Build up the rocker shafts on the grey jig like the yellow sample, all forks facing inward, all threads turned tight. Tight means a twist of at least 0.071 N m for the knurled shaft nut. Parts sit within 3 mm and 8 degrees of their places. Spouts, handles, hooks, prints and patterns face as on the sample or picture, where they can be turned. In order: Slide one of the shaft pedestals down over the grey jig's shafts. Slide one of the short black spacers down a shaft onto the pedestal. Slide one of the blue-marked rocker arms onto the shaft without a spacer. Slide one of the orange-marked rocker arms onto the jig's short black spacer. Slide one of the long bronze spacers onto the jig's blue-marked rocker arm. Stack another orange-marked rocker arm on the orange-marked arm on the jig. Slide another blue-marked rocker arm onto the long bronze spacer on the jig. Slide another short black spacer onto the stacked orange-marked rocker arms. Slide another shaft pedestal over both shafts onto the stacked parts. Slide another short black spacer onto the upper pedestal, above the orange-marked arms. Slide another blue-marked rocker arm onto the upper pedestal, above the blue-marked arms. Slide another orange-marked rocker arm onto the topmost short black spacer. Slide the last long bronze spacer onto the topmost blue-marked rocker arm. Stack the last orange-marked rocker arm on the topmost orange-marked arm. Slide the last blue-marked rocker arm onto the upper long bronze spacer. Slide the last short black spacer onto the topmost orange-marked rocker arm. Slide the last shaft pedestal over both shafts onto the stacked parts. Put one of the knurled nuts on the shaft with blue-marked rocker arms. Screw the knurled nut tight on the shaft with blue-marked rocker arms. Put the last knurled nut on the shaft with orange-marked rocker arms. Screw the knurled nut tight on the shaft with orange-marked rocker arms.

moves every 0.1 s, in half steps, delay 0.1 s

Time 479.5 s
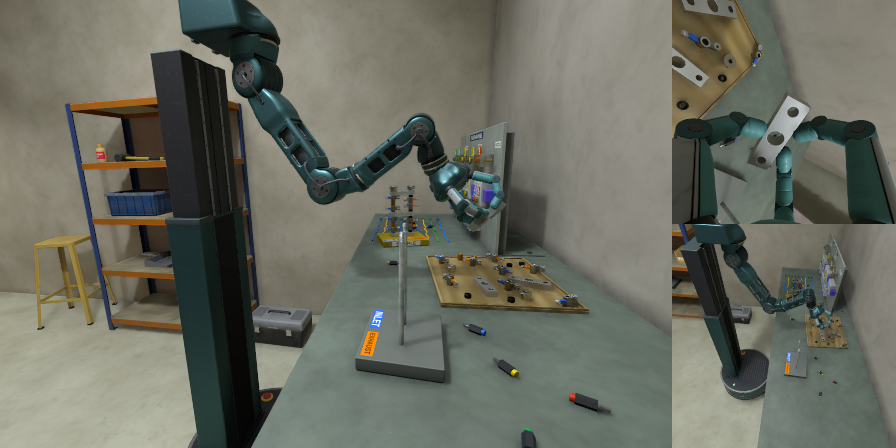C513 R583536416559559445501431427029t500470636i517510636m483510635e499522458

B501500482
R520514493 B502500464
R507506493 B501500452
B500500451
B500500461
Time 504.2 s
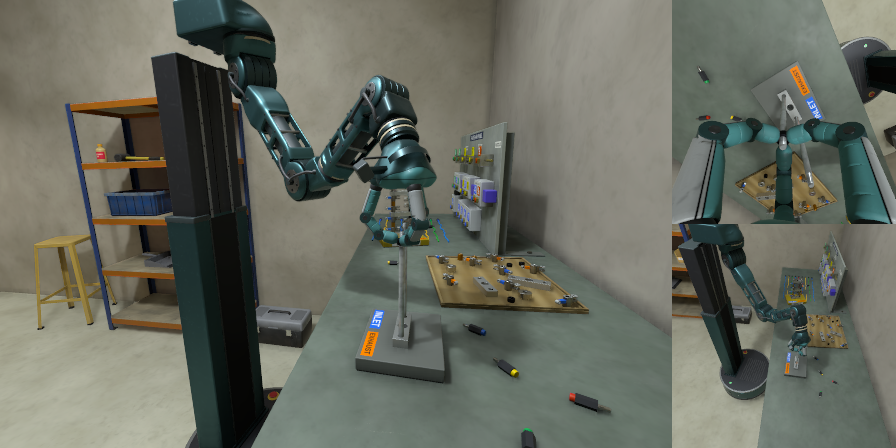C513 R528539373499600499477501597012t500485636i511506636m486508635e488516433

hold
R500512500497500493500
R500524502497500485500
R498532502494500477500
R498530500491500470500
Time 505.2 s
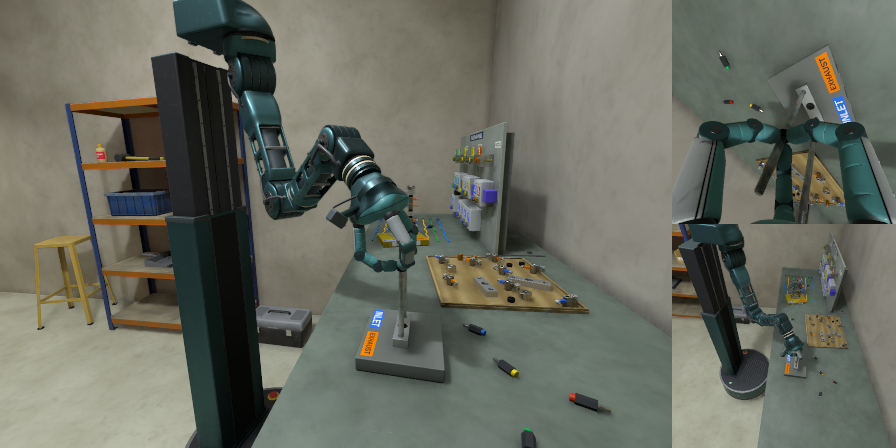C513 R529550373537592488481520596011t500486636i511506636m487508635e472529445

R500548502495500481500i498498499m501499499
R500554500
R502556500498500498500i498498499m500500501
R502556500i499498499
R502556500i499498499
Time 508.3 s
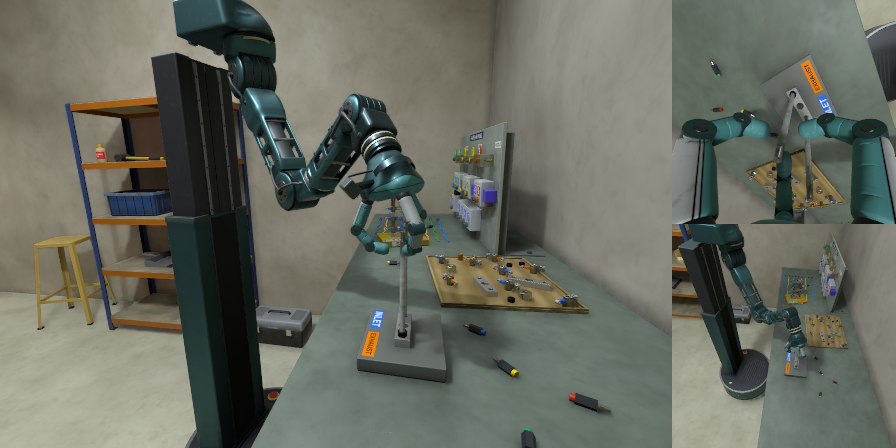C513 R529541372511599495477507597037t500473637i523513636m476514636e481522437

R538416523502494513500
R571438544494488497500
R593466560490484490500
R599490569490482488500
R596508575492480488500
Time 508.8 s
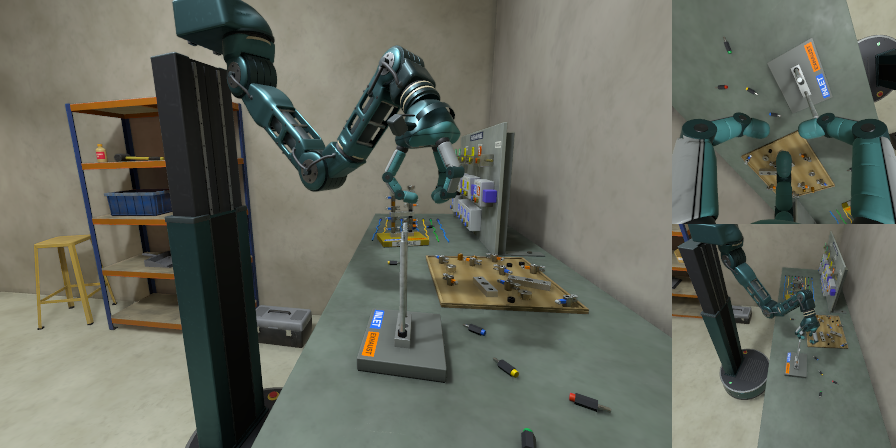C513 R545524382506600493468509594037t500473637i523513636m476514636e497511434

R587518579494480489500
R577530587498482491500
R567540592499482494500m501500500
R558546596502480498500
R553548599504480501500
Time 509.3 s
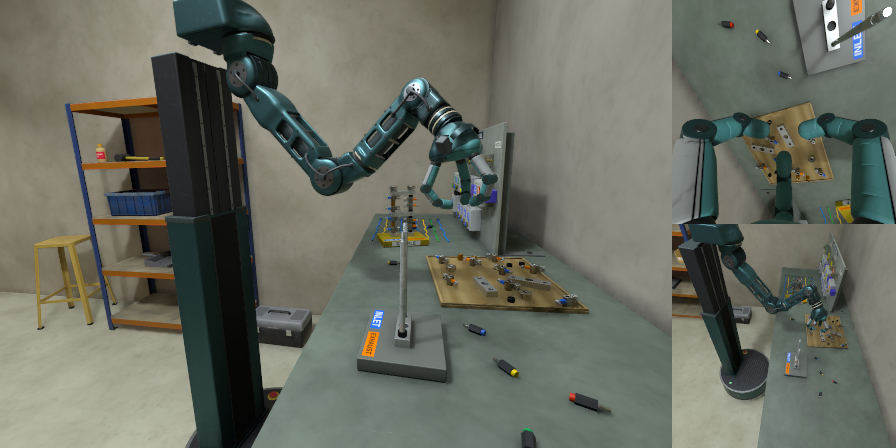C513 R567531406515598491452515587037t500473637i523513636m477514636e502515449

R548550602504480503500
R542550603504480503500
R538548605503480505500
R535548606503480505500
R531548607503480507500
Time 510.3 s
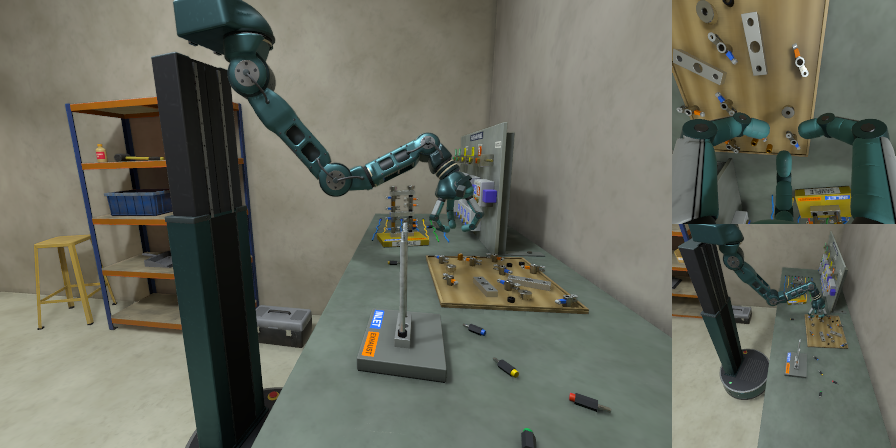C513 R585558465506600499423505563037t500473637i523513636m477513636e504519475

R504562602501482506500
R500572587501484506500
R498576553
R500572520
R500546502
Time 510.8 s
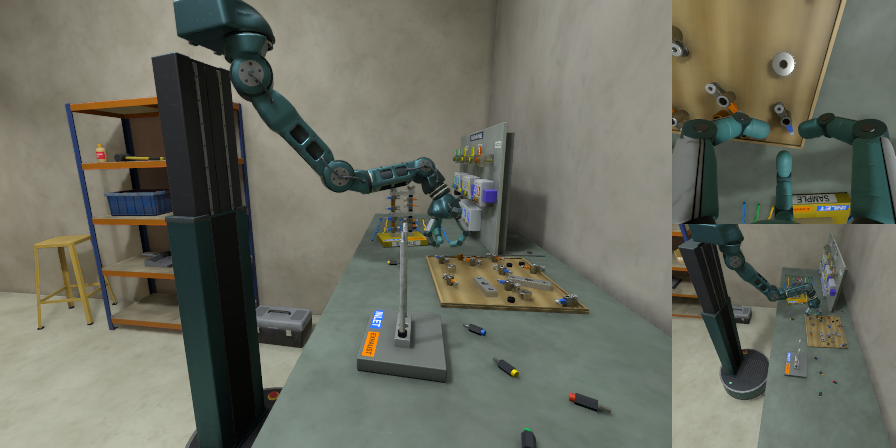C513 R585576486500600499415500552037t500473637i523513636m477513636e505517485

hold
hold
R498498500500498500500
hold
R500500500500500500500
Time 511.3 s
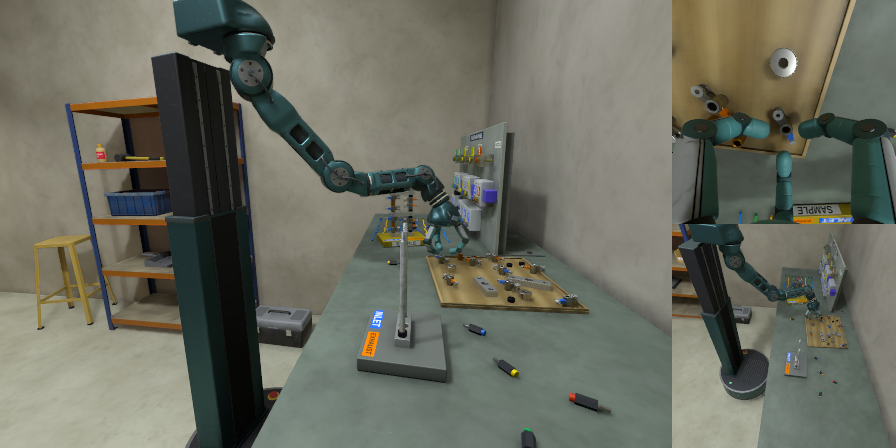C513 R585580486500600500414500552037t500473637i523513636m477513636e505518485

hold
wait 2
R500506500
R500514500500502500500
R500520498
R500524500
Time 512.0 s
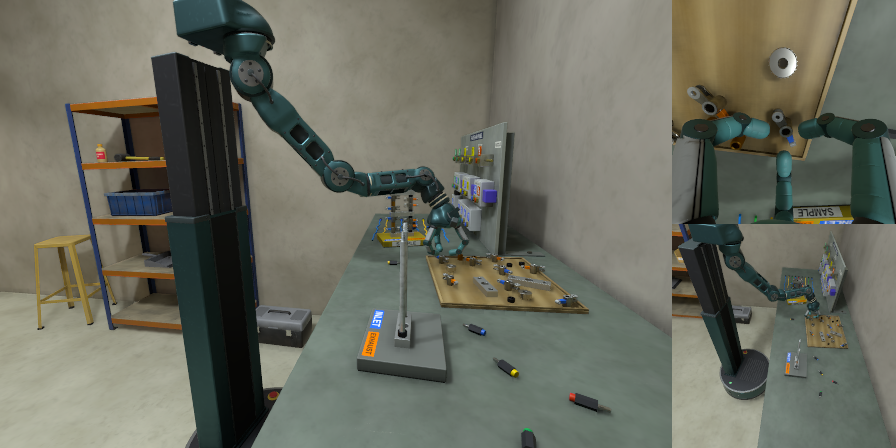C513 R585581486500600500415500553037t500473637i523513636m477513636e505517485

R500522500
R500518500
hold
hold
hold
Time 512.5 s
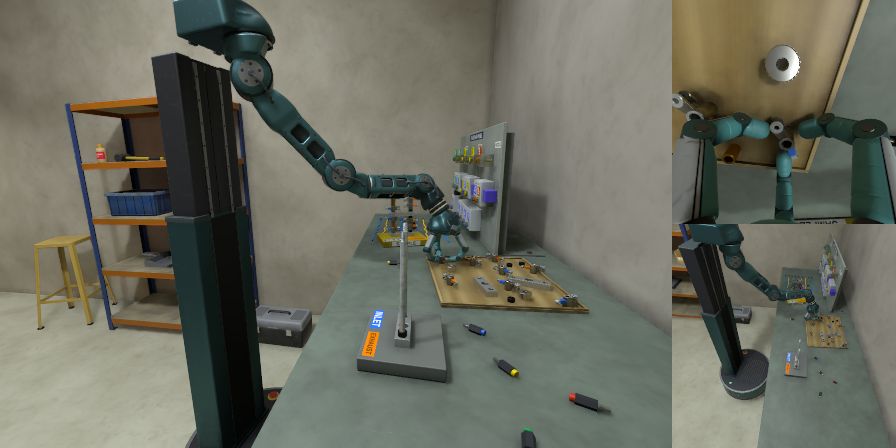C513 R585586486500600500415500553037t500473637i523513636m477513636e506517485

Rt500506500i495497500m505497500
Rt500511500i491495500m509495500
Rt500511500i490494500m510494500
Rt500500499i498499499m502499499
Rt500498498i499499498m501499498
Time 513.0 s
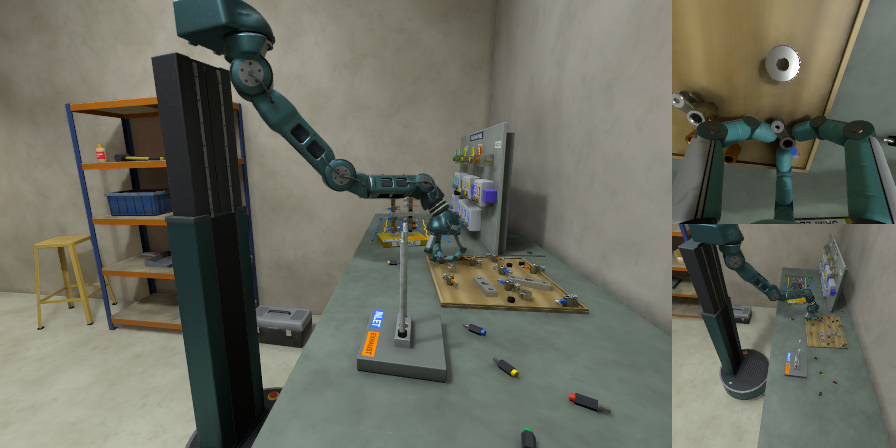C513 R585586486500600500415500553019t500483637i516509637m484509637e506517485

hold
Rt500502500i496498499m503498499
hold
R500500500t500502500i497498499
hold
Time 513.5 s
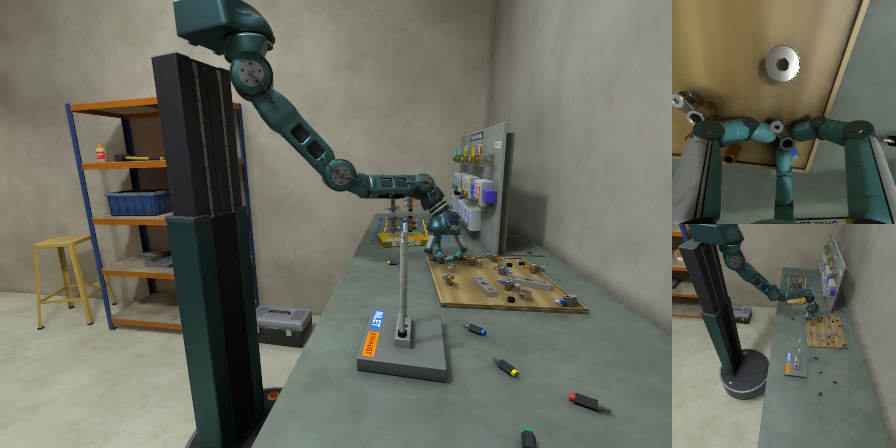C513 R585586486500600500415500553020t500482636i516509637m485509636e506517485

hold
hold
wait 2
R500494500
R500482500
R497454493500502500500
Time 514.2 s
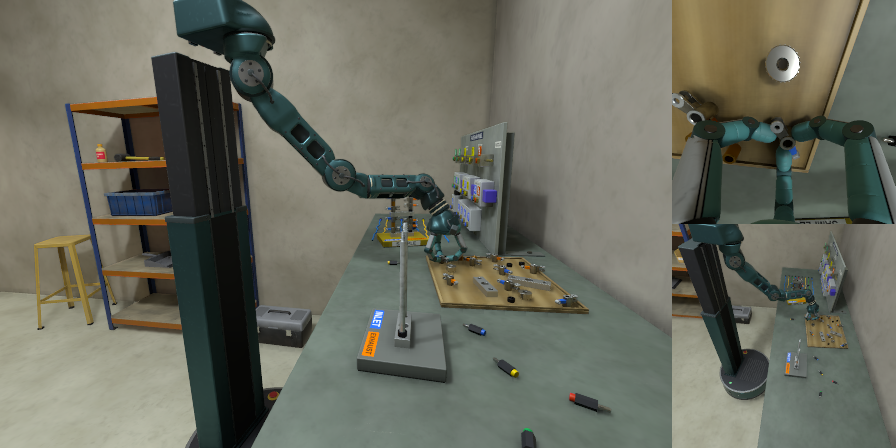C513 R585586486500600500415500553020t500482636i516509637m485509636e506517485

R491418480500504500500
R479402458500508502500
R468410433500514502500
R460422417500518502500
R458432409500520502500
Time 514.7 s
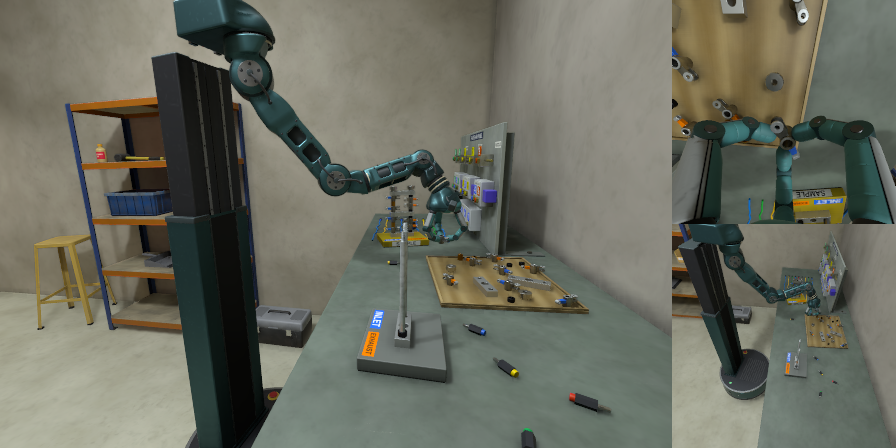C513 R581566478500600499419500558020t500482636i516509637m485509636e502520481

R455438404500520502500
R453440404500520502500
R453442404500522502500
R453444404500522502500
R451444402498520502500
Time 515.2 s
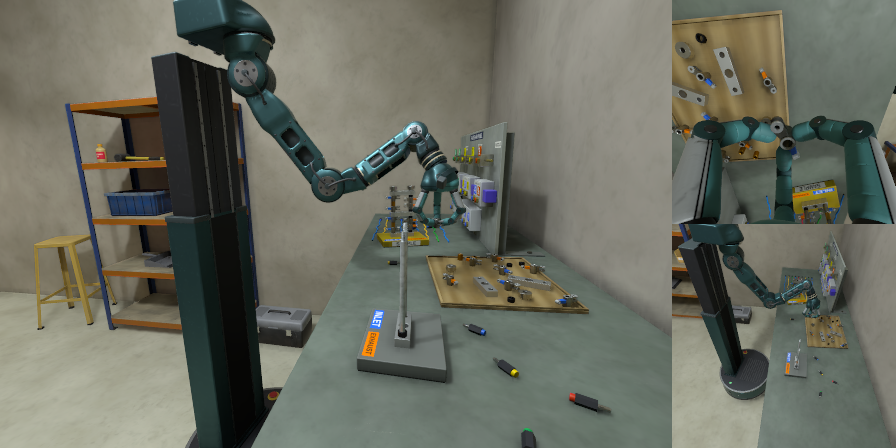C513 R569549453500600500431500572020t500482636i516509637m485509636e499522471

R451444402498520502500
R451446403500522502500
R451446403500522502500
R451448403498520500500
R449452401498520500500
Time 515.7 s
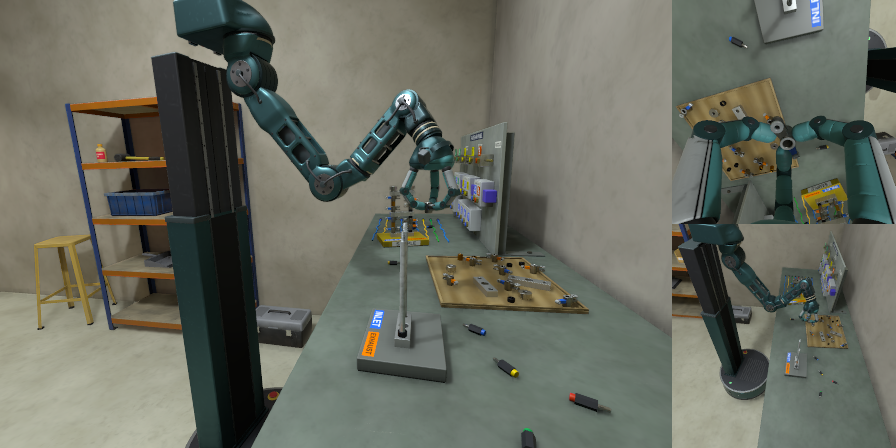C513 R556534426499600500447500585020t500482636i516509637m485509636e500520458

R447458401500522500500
R443466398500522500500
R448482407500520500500
R456498421500516500500
R471506448500510500500
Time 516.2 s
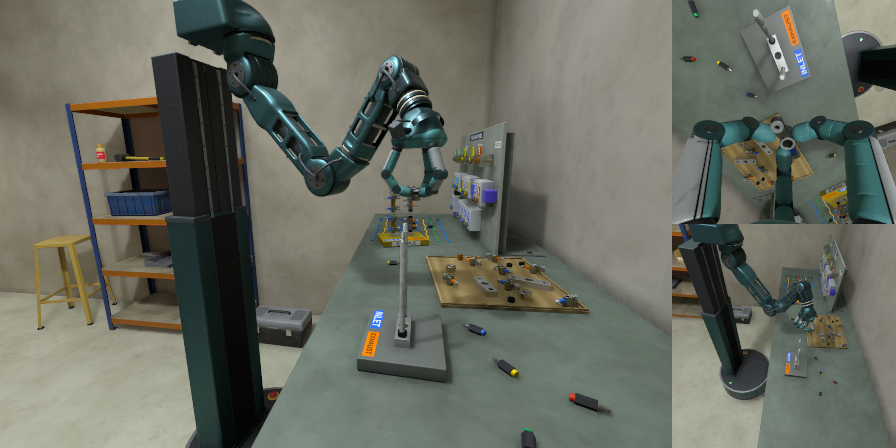C513 R541524399500600500464500593020t500482636i516509637m485509636e498515442

R488504477500506500500
hold
hold
hold
hold
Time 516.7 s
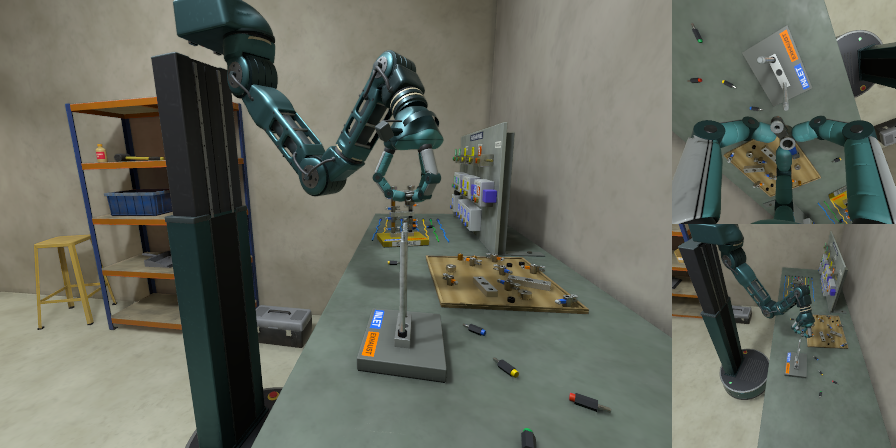C513 R537525392500600500470500595020t500482636i516509637m485509636e496514438

hold
hold
hold
R496506497
R492514490502500502500
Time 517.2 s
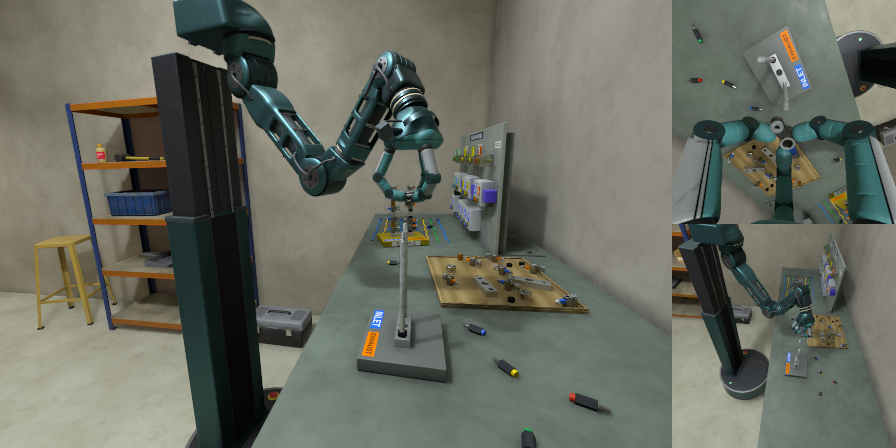C513 R537525392500600500469500595020t500482636i516509637m485509636e496514438

R488522486503502507500
R488526486503502507500
R492524490
R496520497
R500512500
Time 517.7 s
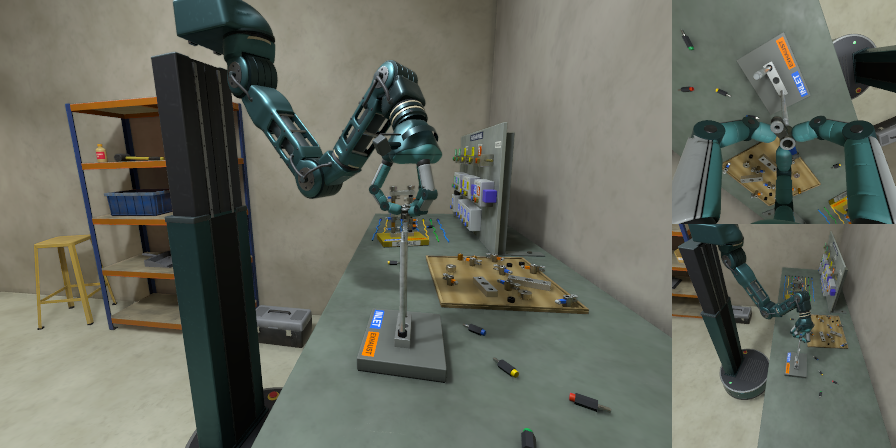C513 R535531389496600502470497595020t500482636i516509637m485509636e494515438

hold
hold
hold
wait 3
R498502500498500502500
R498506500498502502500
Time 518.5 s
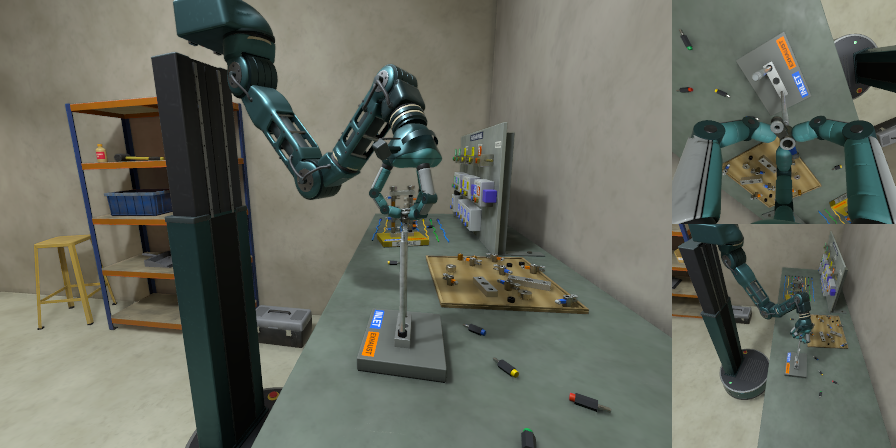C513 R535532389496600502470497595020t500482636i516509637m485509636e494516438

R500510500
R500514500
R500518502
R500518502
R500514500
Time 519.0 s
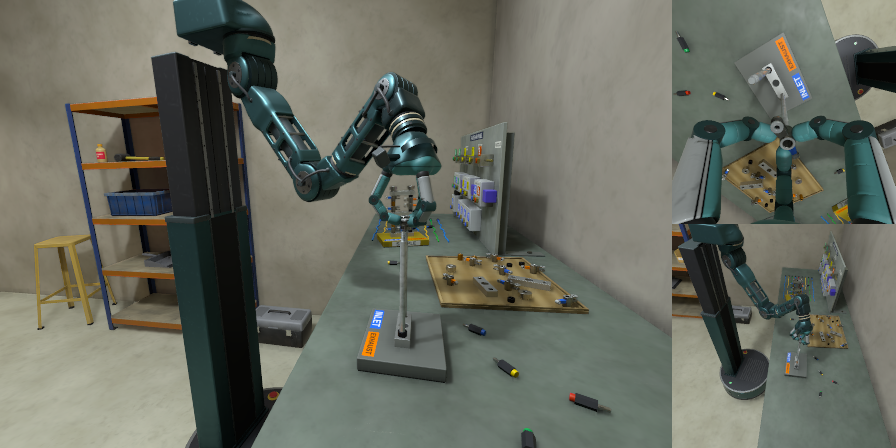C513 R535536389496600501471498596020t500482636i516509637m485509636e493518440

R500510500
hold
R500502500
hold
hold
hold
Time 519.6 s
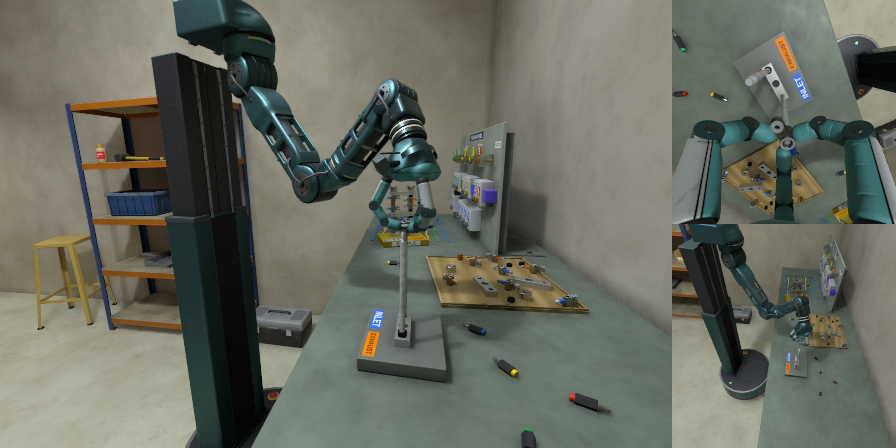C513 R535538389496600501471498596020t500482636i516509637m485509636e492519440

R500512500497500493500
R500526500495500485500
R498532500493500474500
R498528500492500468500
R498526500490500464500
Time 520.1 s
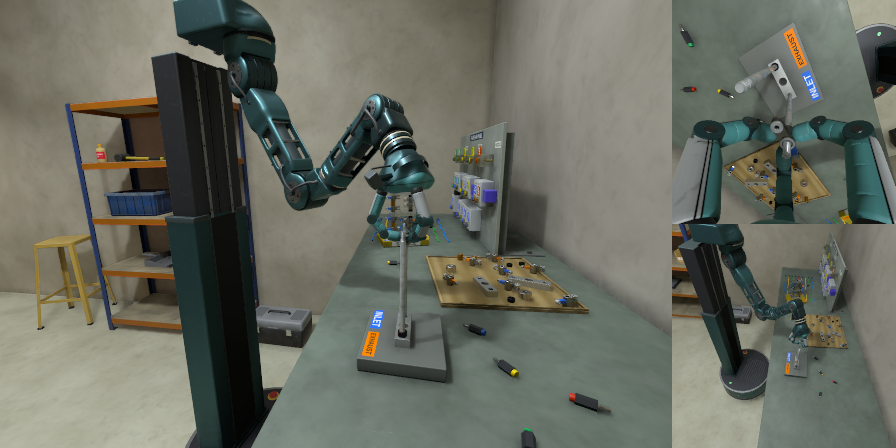C513 R535543389510599497471506596019t500482636i516509636m485509636e486523444

R498526500488500463500
R498526500488500463500
R498528500490500464500
R498538500492500468500
R498548500493500472500
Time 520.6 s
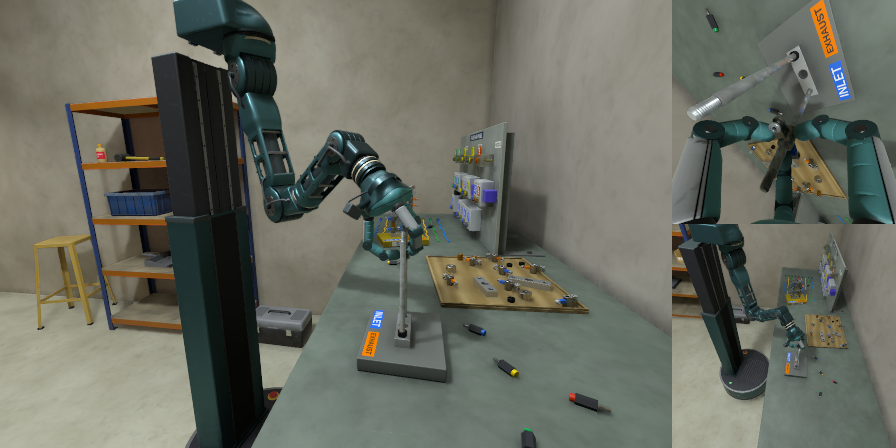C513 R536550389542590488476524594022t500481637i519511636m485509637e470532455

R498556500
R500562500499500494500
R500566500
R500564500
R500562500
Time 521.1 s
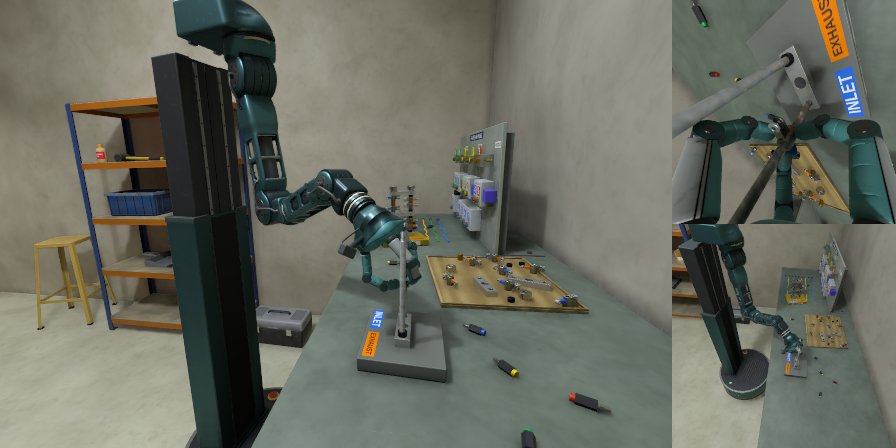C513 R536564389551585486479528594024t500481637i520511636m484509637e462535462

R500558500
R500550500
R498538500
R498530500
R500522500
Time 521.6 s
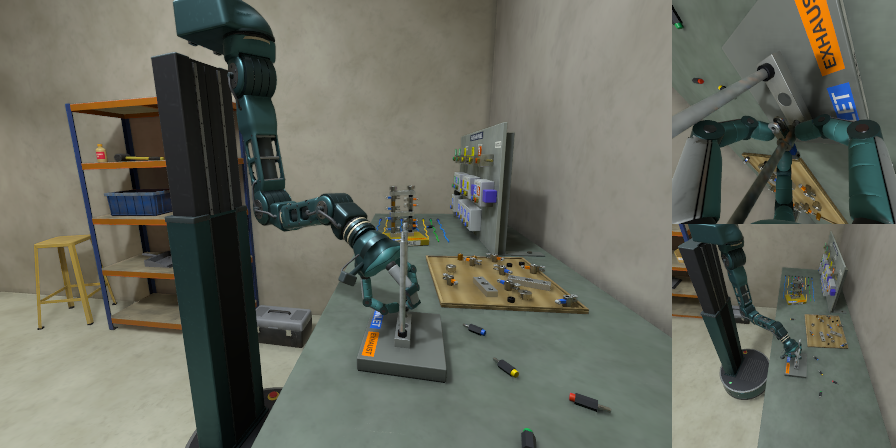C513 R536575389551585485479529593024t500481637i520511636m484509637e461536464

R500514500
R500512500
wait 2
R500510500
R500508500t500500498i496498500m500500498
R500506500t500496499i500500501m496502499
R500504500t500493499i503502501m493504499
R500502500t500493500i504502501m493504500
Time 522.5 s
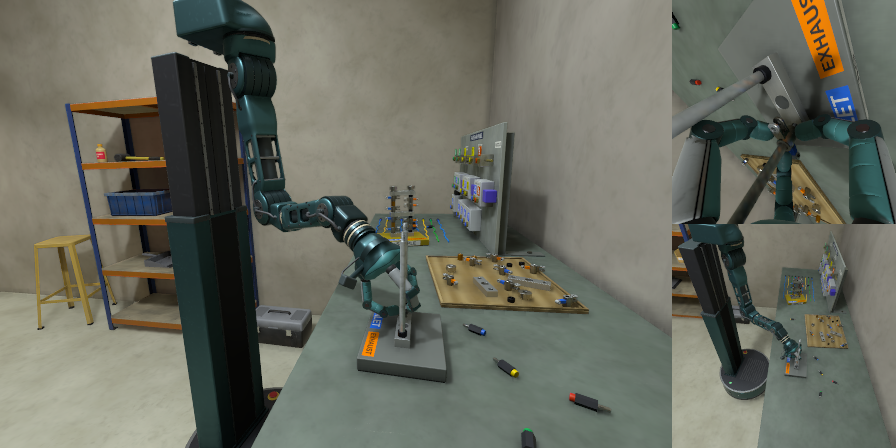C513 R536576389551585485479529594027t500478637i520512636m483510636e461536464

R498496500t500495500m494504501
R500478500m497502500
R502456500t500500499m499500500
R502430500t500501500
R500408498501500504500
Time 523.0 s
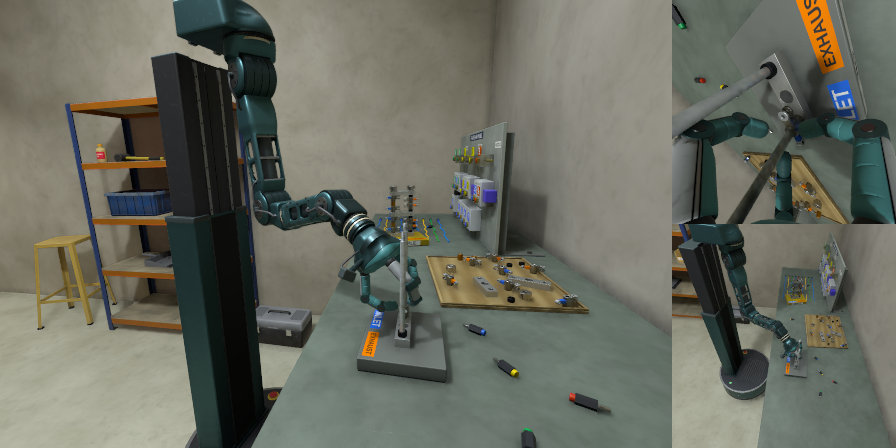C513 R536569389551585486479528594038t500472636i523514637m476514636e461536464

R500402498503500515500
R502410500507500528500
R504430499512500545500
R505446497518500558500
R504446499519500561500
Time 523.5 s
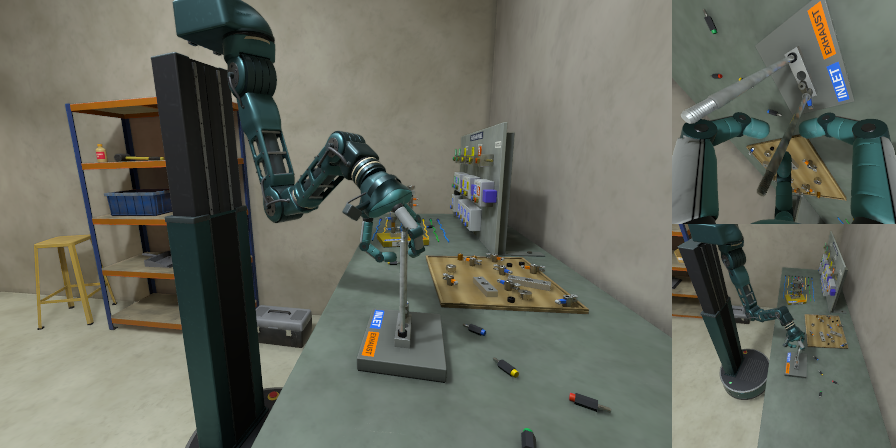C513 R535548389533594489475520595038t500473637i524514637m476514636e473531453

R504434501517500554500
R505412505510498534500
R514398511504494513500
R544412524502484500500
R573436536500474498500
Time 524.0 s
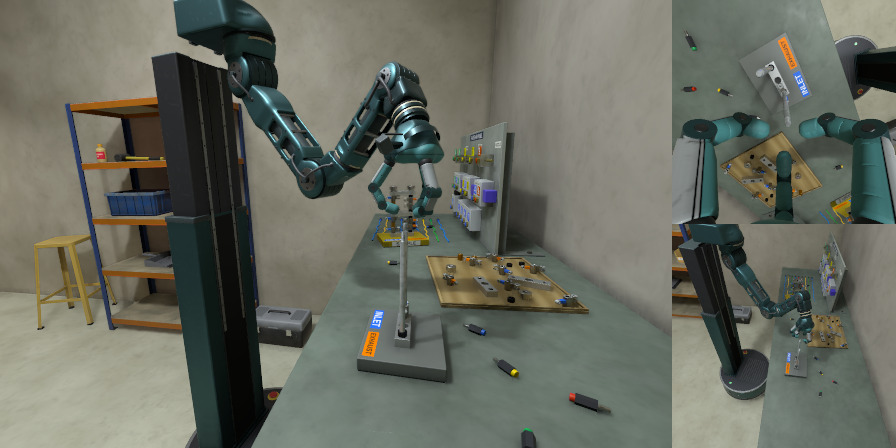C513 R536528390496600500469498595038t500473637i524514637m476514636e496514438

R581468537500472498500
R570490531500478498500
R541500518500488498500
hold
hold
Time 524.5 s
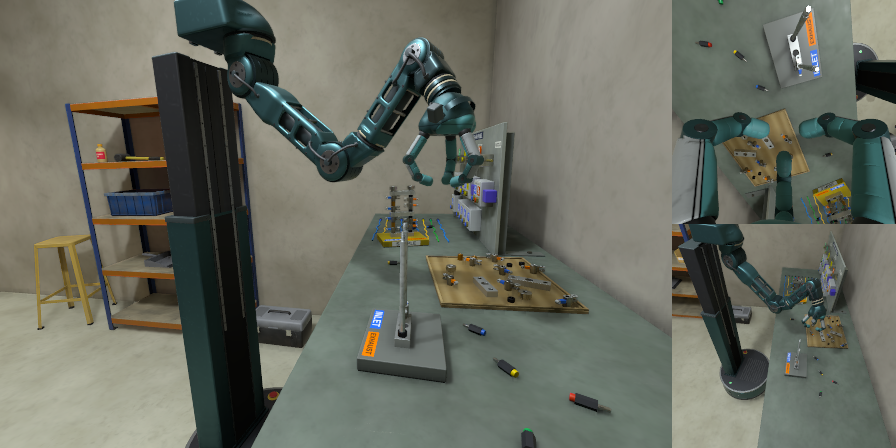C513 R554519398497600500451498587038t500473637i524514637m476514636e506506439

hold
hold
hold
R502500502
hold
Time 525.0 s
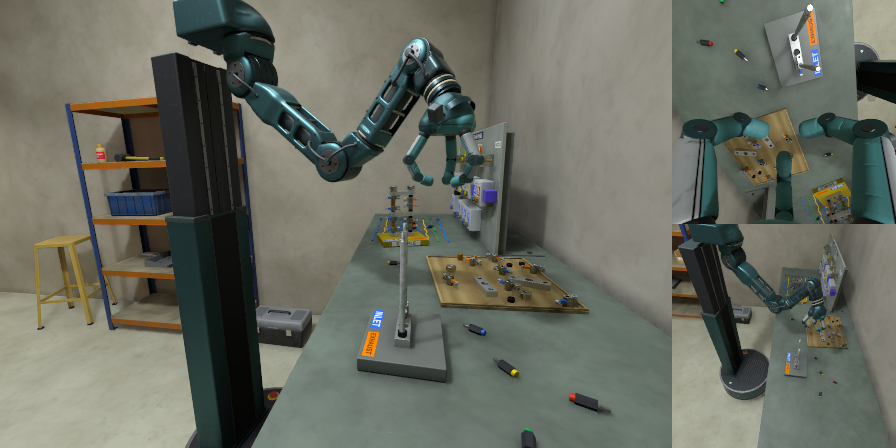C513 R553519398498600500451499587038t500473637i524514637m476514636e506507439

R500500500
hold
hold
hold
B500500499
B500500494
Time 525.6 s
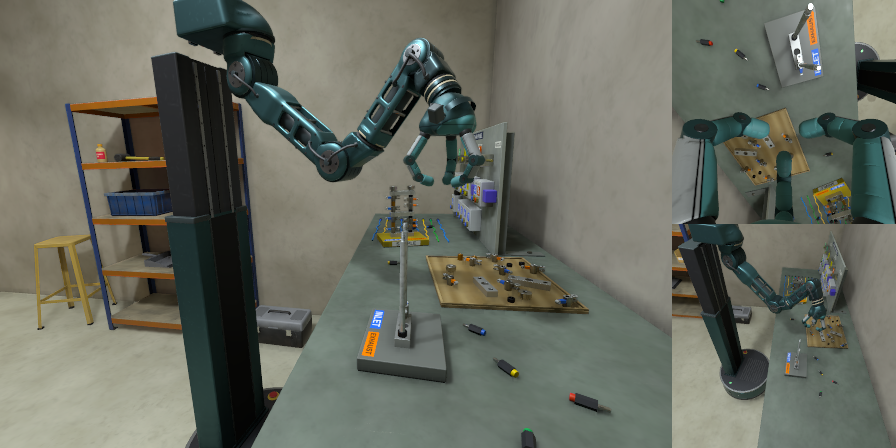C513 R554519398498600500451499587038t500473637i524514637m476514636e506507439

B500500486
B500500477
R498500498 B500500470
B500500464
B500500457
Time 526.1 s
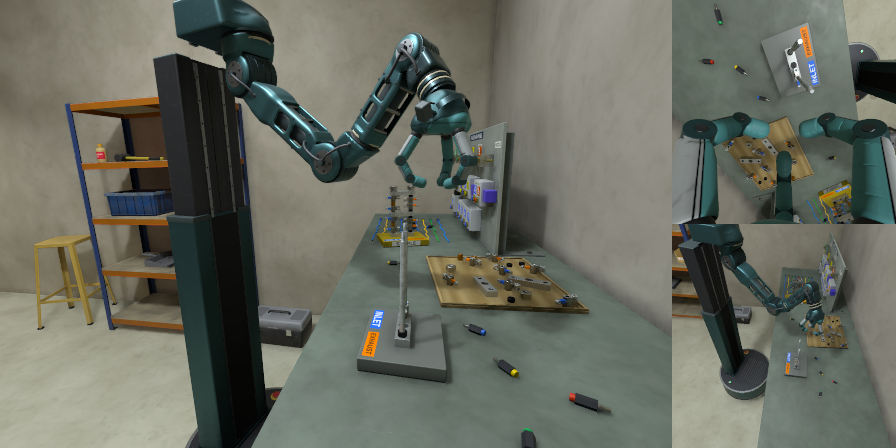C513 R547519389498600500458499591038t500473637i524514637m476514636e503507435

R498500500 B500500451
B500500445
B500500440
B500500435
B500500431
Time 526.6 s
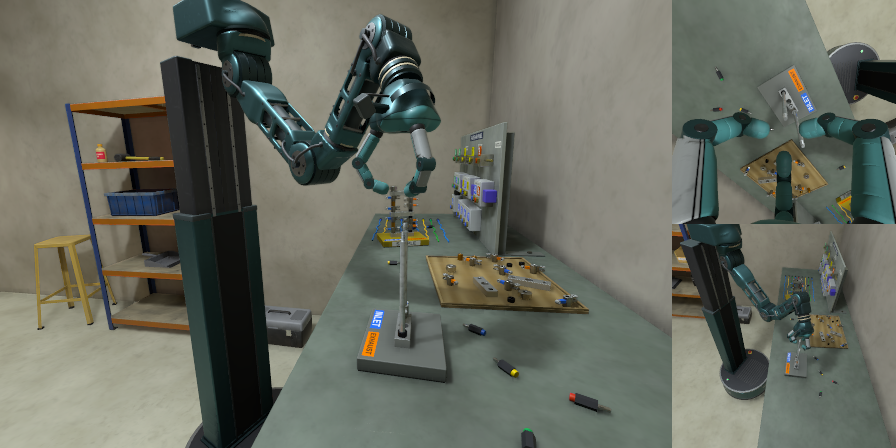C513 R525519368498600501477499597038t500473637i524514637m476514636e493507422

B500500426
R498500500 B500500423
B500500421
B500500419
B500500417
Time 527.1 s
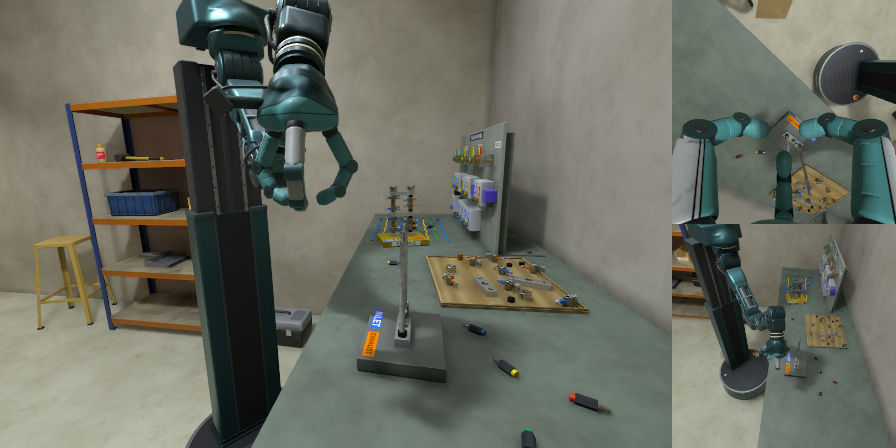C513 R488519346498600501506499600038t500473637i524514637m476514636e473507408

B500500416
B500500416
B500500417
B500500419
B500500421
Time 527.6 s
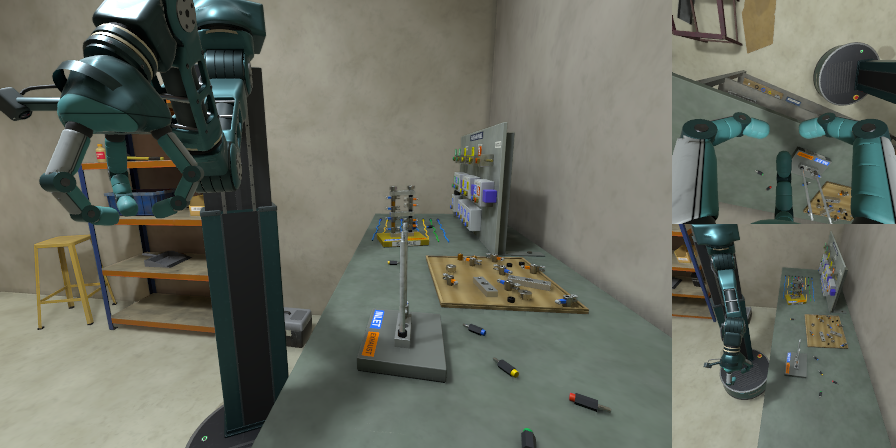C513 R438519336499600502540499592038t500473637i524514637m476514636e443507398

B500500423
B500500426
B500500430
B500500435
B500500440
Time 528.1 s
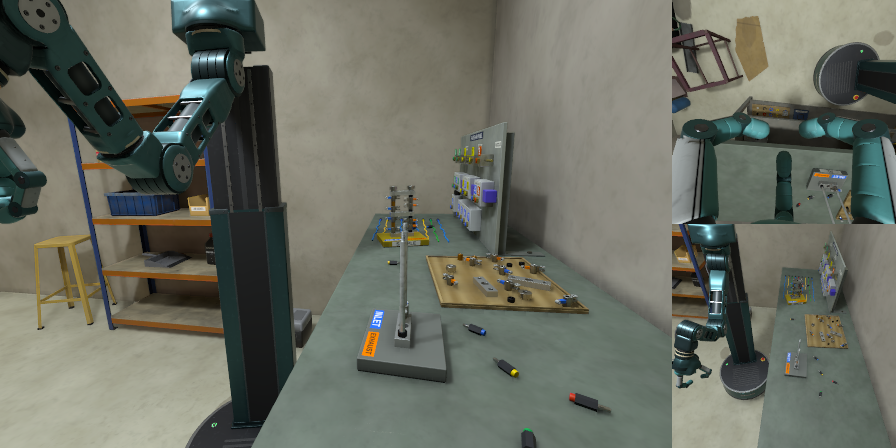C513 R401519339499600502561499579038t500473637i524514637m476514636e423507398

B500500445
R502500498 B500500452
B500500458
B500500465
B500500471
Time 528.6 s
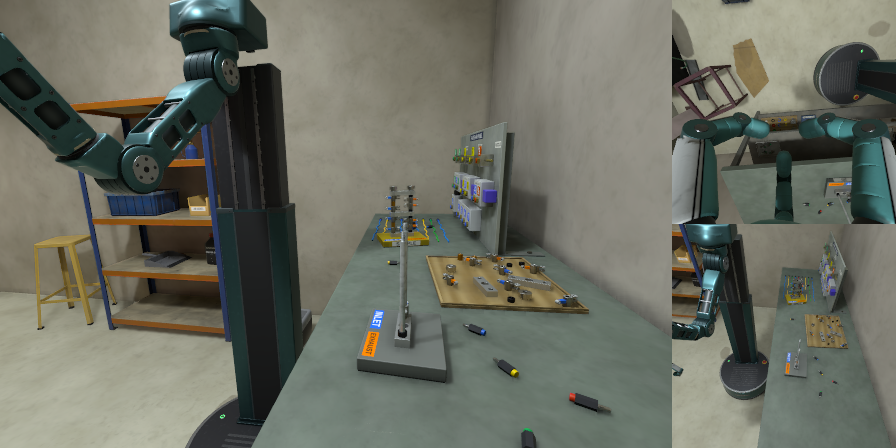C513 R373519348500600502576499565038t500473637i524514637m476514636e405507403

B500500478
R502500500 B500500486
R504500499 B499500494
B494500499
R502498500 B482500500
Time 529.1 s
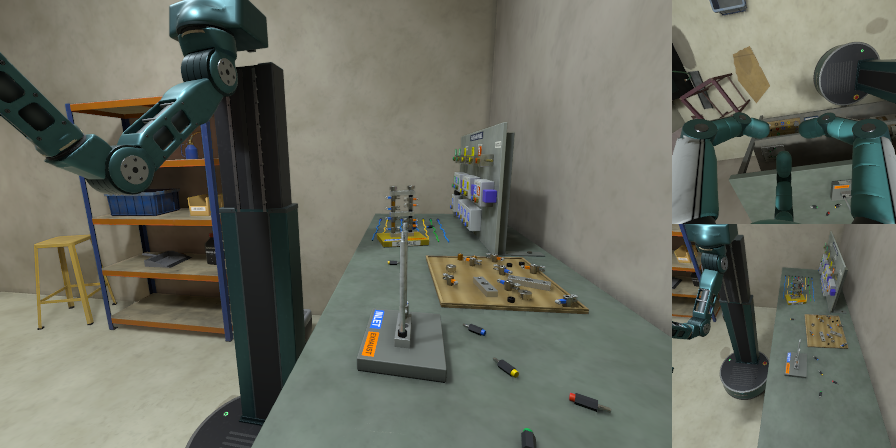C513 R367519351500600502579499562038t500473637i524514637m476514636e401507404

B467500501
B454500501
B446500501
B444500501
B448500501
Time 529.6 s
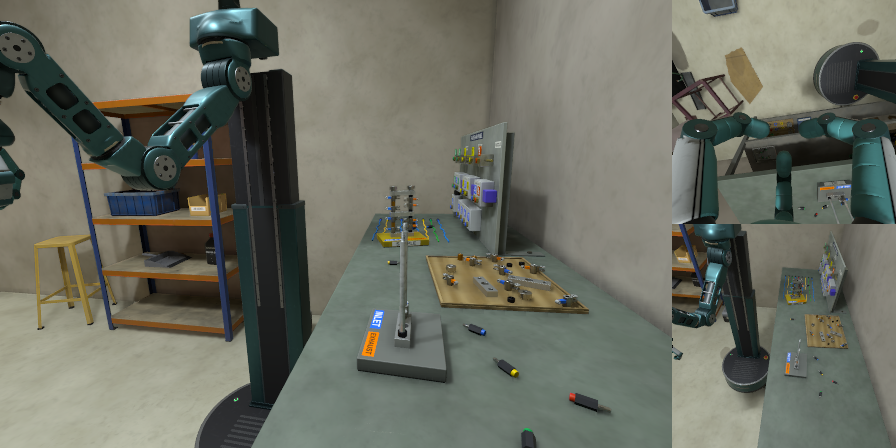C513 R373519373500600502579499562038t500473637i524514637m476514636e406507422

B456500501
B469500501
B485500500
B497500502
B501500507
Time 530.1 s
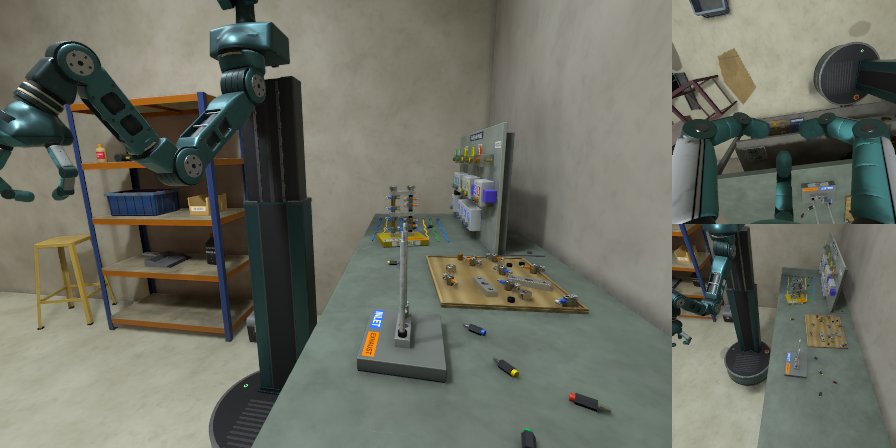C513 R378518390500600502578499562038t500473637i524514637m476514636e411507442

B501500515
B501500522
R503496505500498500500 B500500528
B499500535
R502500500 B499500541
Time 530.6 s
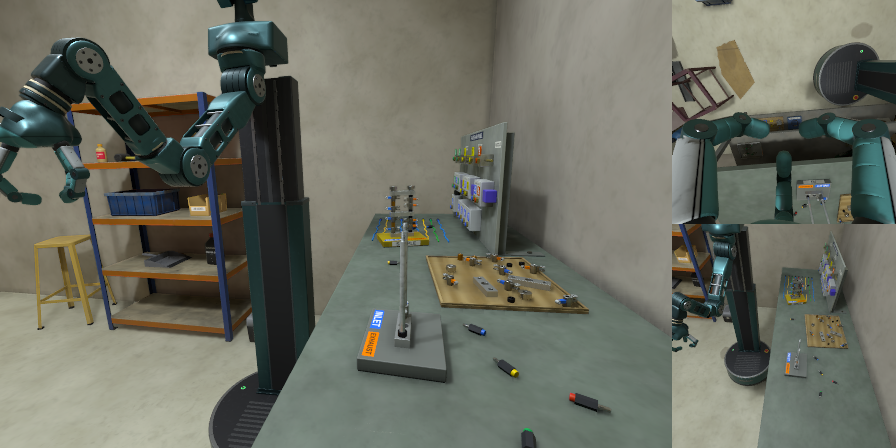C513 R387519384500600502573499568038t500473637i524514637m476514636e416506440

B500500547
B501500552
B500500557
R502500500 B500500562
B500500567
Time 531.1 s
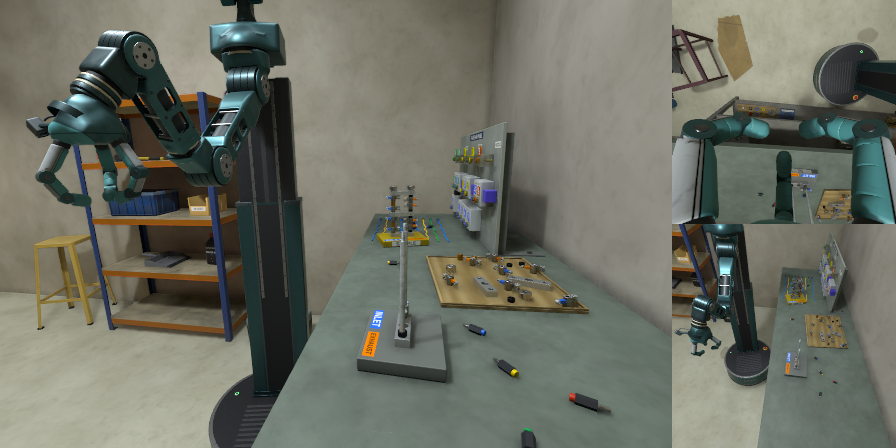C513 R415519376499600502558498581038t500473637i524514637m476514636e431507437

B500500571
R502500500 B500500574
B500500577
B500500579
B500500581
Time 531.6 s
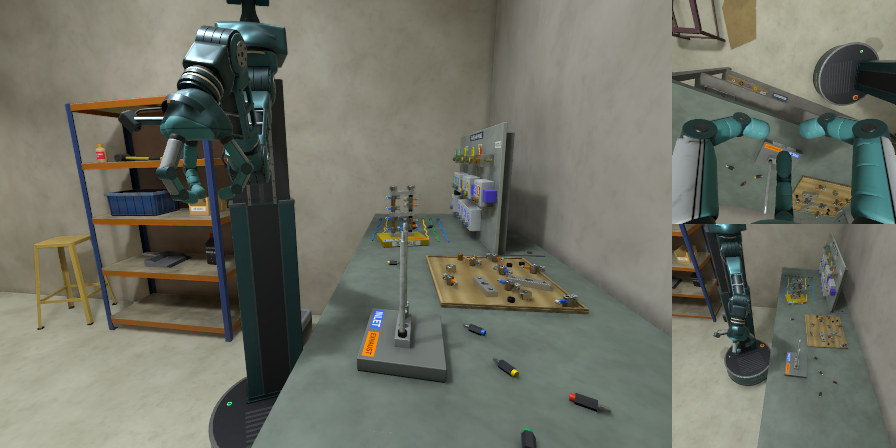C513 R457519374499600502534498594038t500473637i524514637m476514636e455507437

B500500583
B500500584
B500500585
B500500585
B500500584
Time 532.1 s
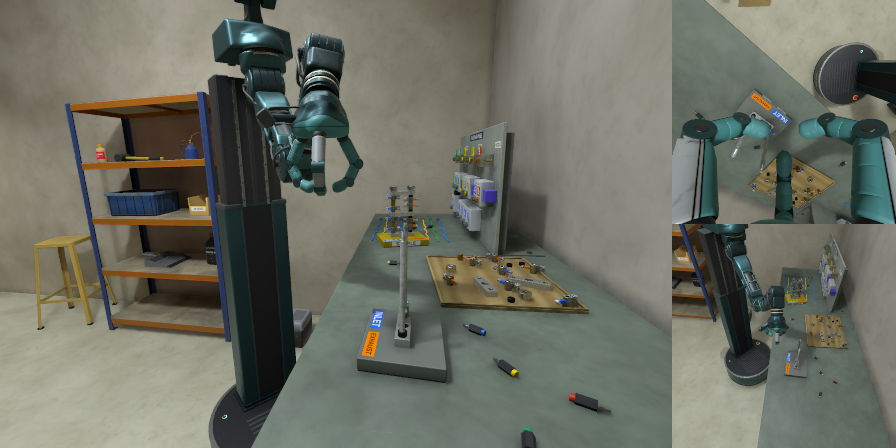C513 R502519386498600502502498600038t500473637i524514637m476514636e480507445

B500500582
B500500580
B500500577
B500500575
B500500571
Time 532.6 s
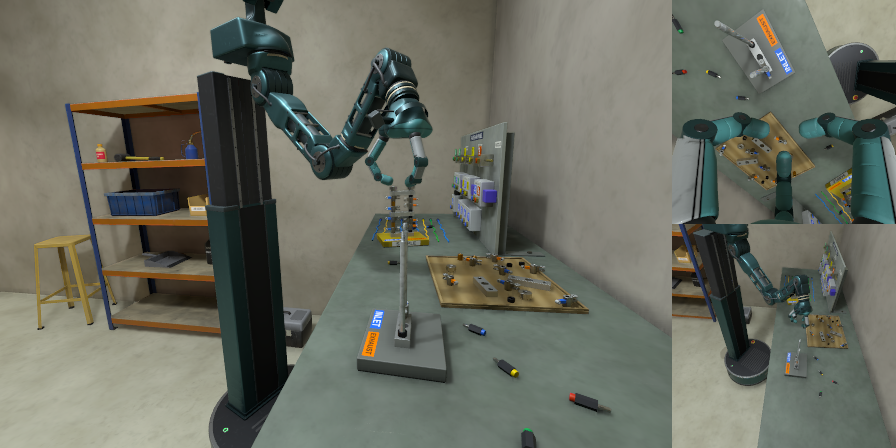C513 R540519410498600501472498596038t500473637i524514637m476514636e502507460

B500500567
B500500562
B500500557
B500500553
B500500547
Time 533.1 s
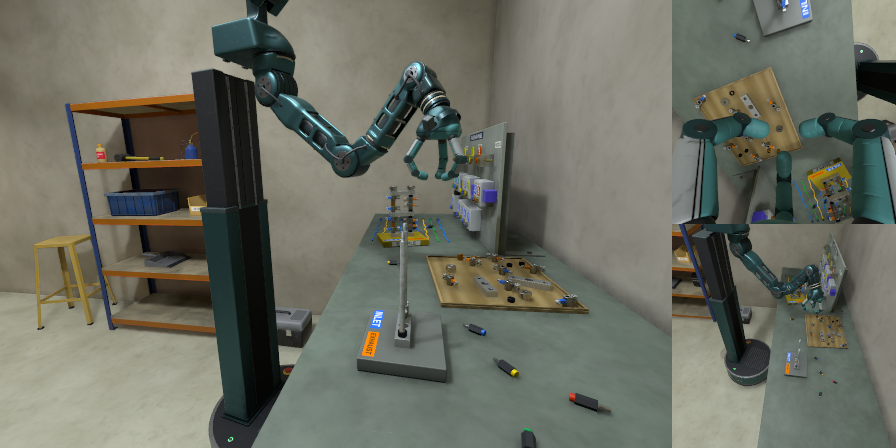C513 R563519437497600500450499587038t500473637i524514637m476514636e515507476

R498500498 B500500541
B500500535
B500500528
B500500521
B500500515
